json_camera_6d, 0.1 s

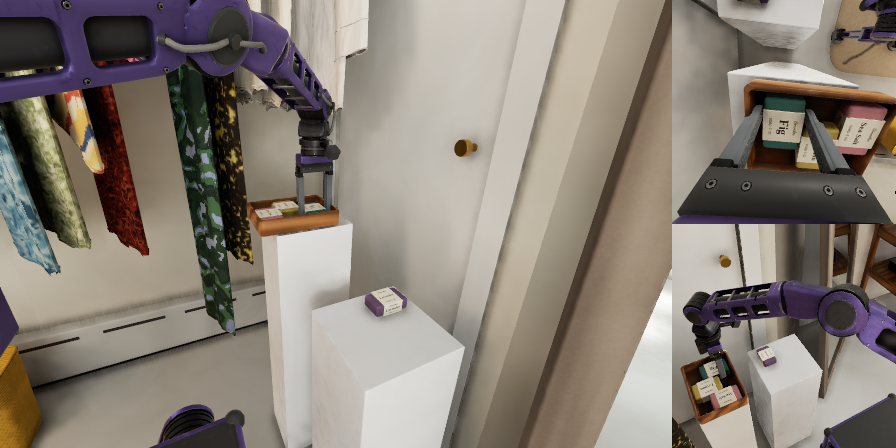R -54 -36 749, -2 93 37, -89 15 -43, 58. Camera 1070, 3 -93 -38
{"arm": {"position": [-0.054, -0.036, 0.749], "rotation": [0.460, 0.337, -0.822, -0.888, 0.150, -0.435], "gripper": 0.058}}

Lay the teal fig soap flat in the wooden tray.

{"arm": {"position": [-0.053, -0.066, 0.737], "rotation": [0.460, 0.336, -0.822, -0.888, 0.151, -0.435], "gripper": 0.058}}
